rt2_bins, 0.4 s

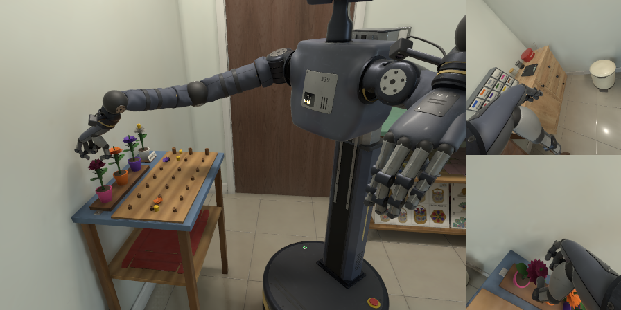R 737 -381 171, 2 1 -100, 75 -66 1, 23, tips 17 21 106, 17 73 107, 6 44 74, -10 42 64, -22 40 58. L 423 440 360, 0 0 -100, -100 0 0, 96, tips 15 12 123, 21 -106 124, 4 -106 125, -13 -107 122, -28 -104 102. Base. Camera 803 624 588, -46 -78 -43, -85 53 -5

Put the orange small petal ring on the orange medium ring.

0 99 151 156 128 127 124 183 128 126 128 128 131 128 128 128 128 128 127 129 129 127 129 128 128 128 128 128 128 0 128 128 128 128 128 128 128 128 128 128 128 128 128 128 128 128 128 128
